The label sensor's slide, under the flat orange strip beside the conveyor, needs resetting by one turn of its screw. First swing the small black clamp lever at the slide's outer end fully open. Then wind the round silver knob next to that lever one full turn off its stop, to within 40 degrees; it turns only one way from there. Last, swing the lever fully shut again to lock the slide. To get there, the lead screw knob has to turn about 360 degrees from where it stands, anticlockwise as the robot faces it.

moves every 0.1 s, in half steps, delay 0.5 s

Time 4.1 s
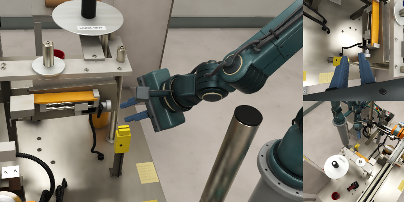C541 R504639398441572538470437572019

R484524519463554538500
R484524519465552537500
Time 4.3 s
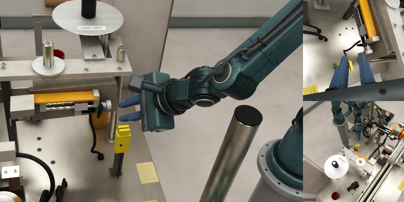C541 R502641401441570541496447585019

R485522516466548534500
R487520516468544534500
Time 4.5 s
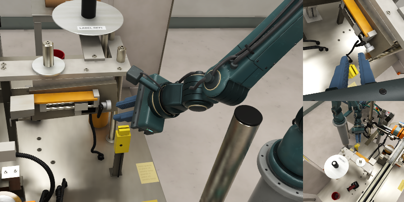C541 R500644404441568544523461589019

R488518513472538532500
R489518511473534530500
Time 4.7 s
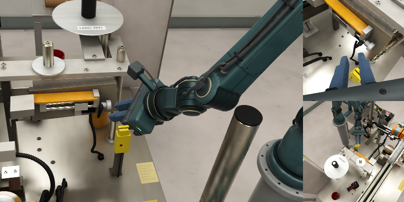C541 R498647406441566547544477587019

R494512507481524522500
R497506503
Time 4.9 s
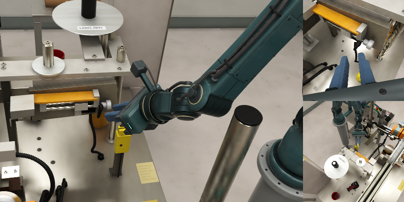C541 R497649408442564549560494579019

hold
hold
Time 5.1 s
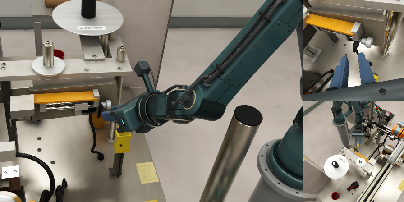C541 R495651409441563551571509570019

R500502500
R494514507
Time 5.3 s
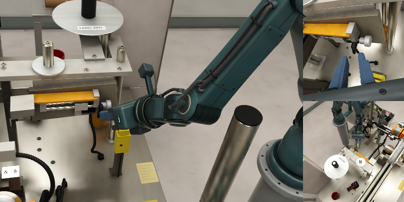C541 R494653410441562552576521562019

R487526516
R484530519499502498500
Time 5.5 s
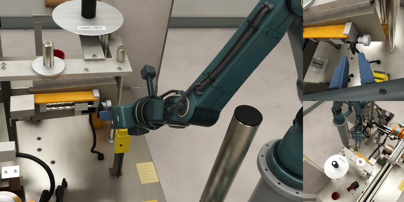C541 R494653410441561552576522561019

R482524515
R485518512
R489512511
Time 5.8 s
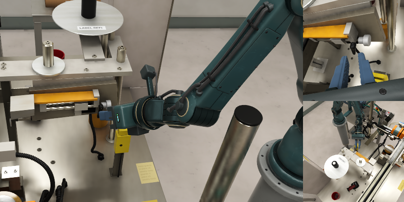C541 R494653410441561552576522561019

hold
R498502501
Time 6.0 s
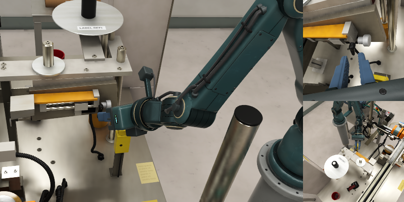C541 R493656412441561552576522561019

hold
hold
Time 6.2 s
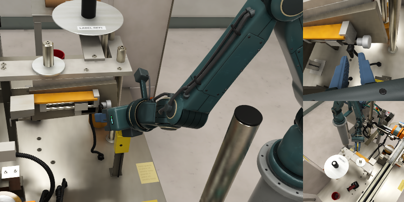C541 R491659413441562552577522560019

R500500500500500500481
hold
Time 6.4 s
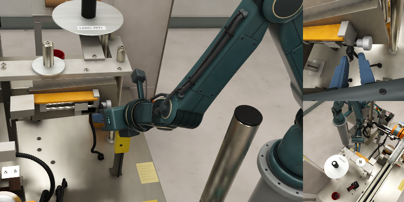C541 R490660414442562552577522560019

hold
hold
R501500502500500500500
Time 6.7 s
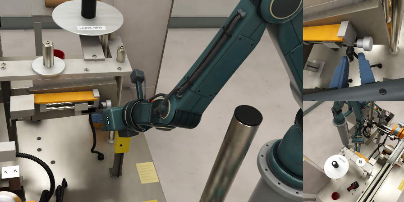C541 R490660414441562552577522560019

hold
R505502502502500493500
R510502503506500483500
R515504505508500471500
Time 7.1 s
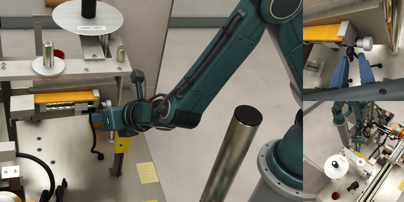C541 R489660414441562552576522560009

R520504507512500459500
R522502509513500456500
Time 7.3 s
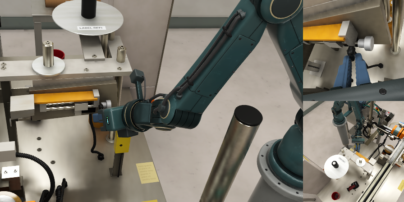C541 R489660414441562552576523560009

R524502508512500459500
R524500508510502469500
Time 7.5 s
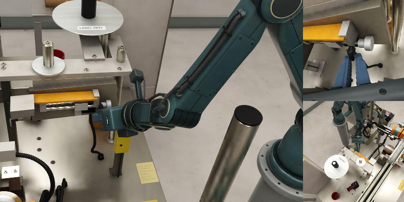C541 R490660414443564552577519560010

hold
hold
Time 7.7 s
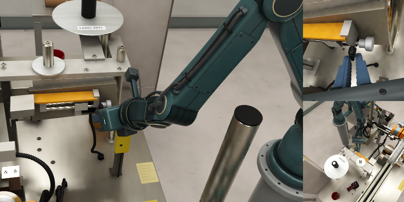C541 R490660414450568554579509561011

hold
R513498506504502494500
